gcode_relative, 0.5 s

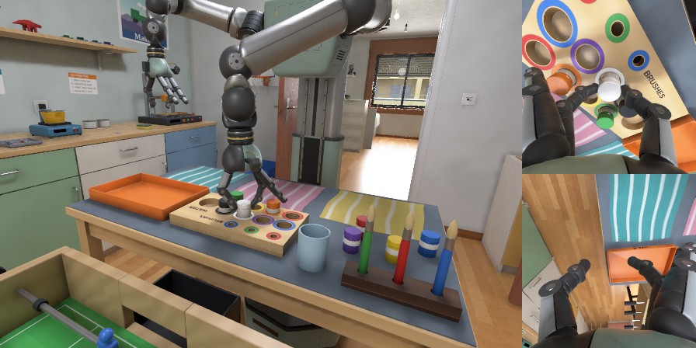R 479 -339 270, 1 1 -100, -15 99 1, 56, tips 0 -38 145, 23 99 132, 0 36 147, -23 99 132. L 600 149 60, -4 4 -100, 82 -57 -5, 28, tips 0 24 145, 23 -94 136, 0 -22 146, -23 -94 136. Base. Camera 1072 542 318, -77 -56 -29, -59 80 2

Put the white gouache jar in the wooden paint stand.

T1 G91 G1 X0.0 Y0.0 Z0.0 A0.0 B0.0 C0.0 S56.3
T2 G91 G1 X-0.6 Y-0.4 Z-4.6 A0.0 B0.0 C0.0 S13.3
